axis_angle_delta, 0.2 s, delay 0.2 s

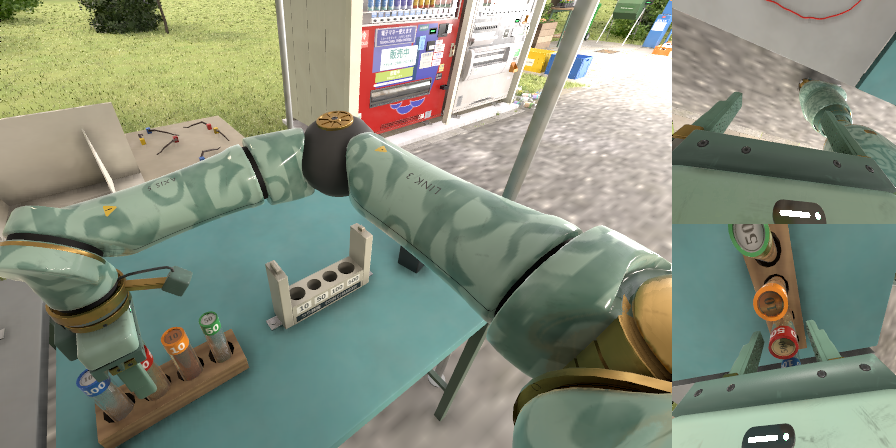R 503 -19 93, 0 1 -100, -99 15 0, 60. L 338 460 323, 0 0 -100, 0 -100 0, 110. Base. Head -44 38. Camera 166 -60 499, 57 -55 -61, -69 -72 0

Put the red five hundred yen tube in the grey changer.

right position: 0.0 -0.1 -0.2; gripper: 2.9
left position: 0.0 0.0 0.0
base: 0.0 0.0 0.0
head: 0.1 0.0
